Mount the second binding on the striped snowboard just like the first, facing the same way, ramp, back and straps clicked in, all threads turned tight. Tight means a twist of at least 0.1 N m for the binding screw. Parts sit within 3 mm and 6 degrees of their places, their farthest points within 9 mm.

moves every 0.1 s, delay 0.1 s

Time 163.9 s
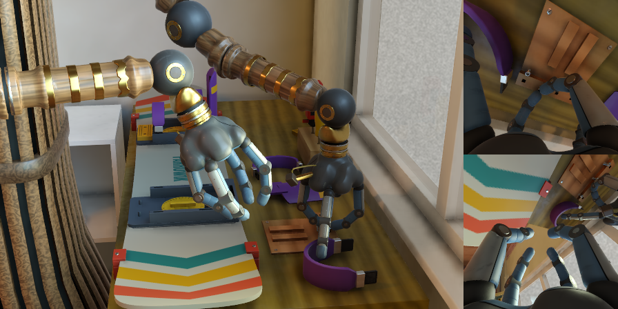C523 R505641526546588492587453486047t500467679i533500679m500533679r466500679e373571502 L553680574500600500403500525003t500511664i646500658m500489664r355500658e474577632

Li492500506r508500506
Li493500506r507500505
Li493500505r507500505
hold
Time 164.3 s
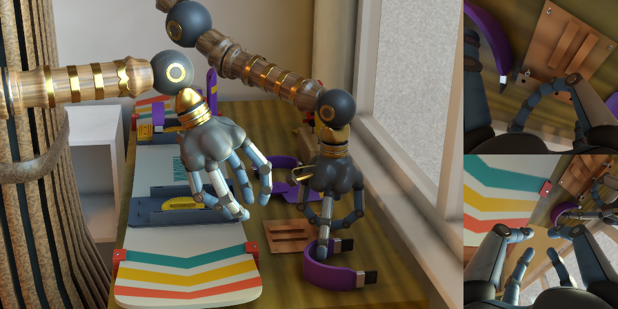C523 R505641526546588492587453486047t500467679i533500679m500533679r466500679e373571502 L553680574500600500403500525003t500511663i637500665m500489663r363500664e474577632

hold
Rt500498500i502500500m500502500r498500500 L499498500i498500501r503500503
L499496500
L499491501
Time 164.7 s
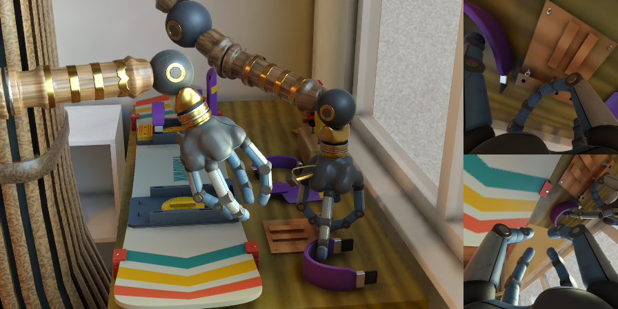C523 R505641526546588492587453486049t500466679i534500679m500534679r466500679e373571502 L553680574500600500403500525003t500512663i632500668m500489663r366500667e474577632

L498487502
L494482502500499500500
L489477502500498500500
L481474504500497500500
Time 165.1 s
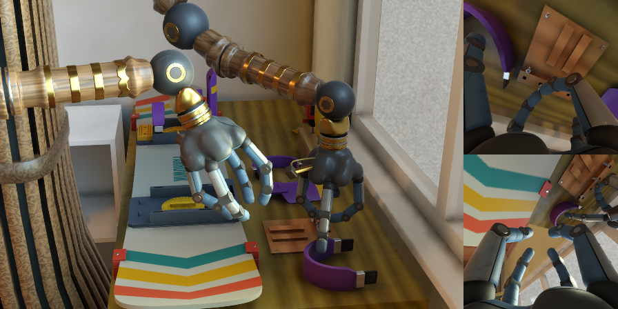C523 R505641526546588492587453486051t500465679i535500679m500535679r465500679e373571502 L552673574500600500403500524003t500511663i632500668m500489663r368500668e469580635

L472473506500497500500
L463477508500496500500
L456482509500495501500
L452487510501494501500
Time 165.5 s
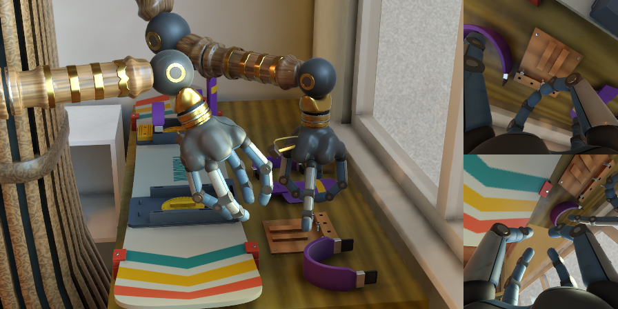C523 R505641526546588492587453486051t500465679i535500679m500535679r465500679e373571502 L536662578500600499402501518003t500511663i632500668m500489663r368500668e454588643

L450491510501494501500
L448496510500495501500
L448499510500495500500
L448500510501495500500
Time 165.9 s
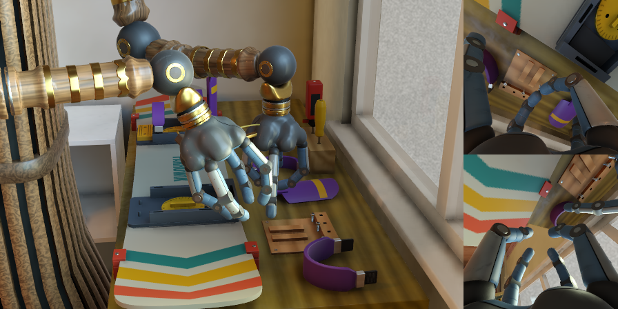C523 R505641526546588492587453486051t500465679i535500679m500535679r465500679e373571502 L517659583500600499401501510003t500511663i632500668m500489663r368500668e434593651

L448500510501496501500
L447501510500496501500
L448501510500495501500
L448500510501494501500
